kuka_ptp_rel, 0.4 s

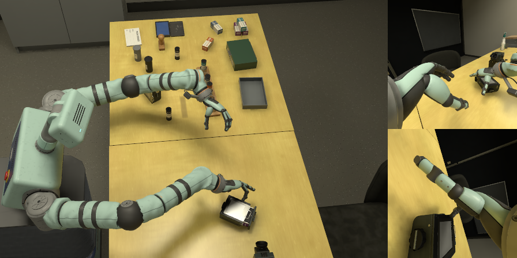R joints 131 50 -109 65 -129 51 -151, 845 -192 804, 31 -34 -89, 93 28 22, 49, tips 104 15 34, 19 103 97, 4 50 105. L joints 111 41 -35 53 111 -72 40, 786 39 945, -7 -67 -74, -92 32 -21, 62, tips 13 -2 105, 17 -76 106, 3 -76 105. Torso joints 31. Camera 565 -933 2258, 8 59 -80, 99 -11 2

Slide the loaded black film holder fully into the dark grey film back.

R: PTP_REL {A1 0.85, A2 2.31, A3 -0.21, A4 2.37, A5 -0.11, A6 0.20, A7 -0.24}
R: GRIP(48.9)
L: PTP_REL {A1 0.01, A2 -0.02, A3 0.00, A4 -0.06, A5 0.00, A6 -0.01, A7 -0.03}
L: GRIP(61.8)
